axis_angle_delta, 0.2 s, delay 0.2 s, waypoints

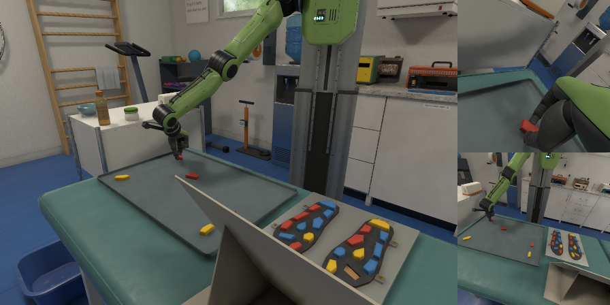R 362 -491 36, -5 -1 -100, -97 -22 5, 4, tips 15 34 124, 16 61 125, 7 44 68, -10 40 59. Base. Camera 1220 151 452, -84 -41 -36, -43 90 -2

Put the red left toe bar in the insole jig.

position: 0.0 0.1 2.3; rotation: -0.49 0.86 0.16 2.2; gripper: 0.0; thumb: 0.1 1.1 -0.3; index: 0.1 -1.0 -0.3; middle: 0.0 0.0 -0.4; ring: 0.0 0.1 -0.2
base: 0.0 0.0 -0.1
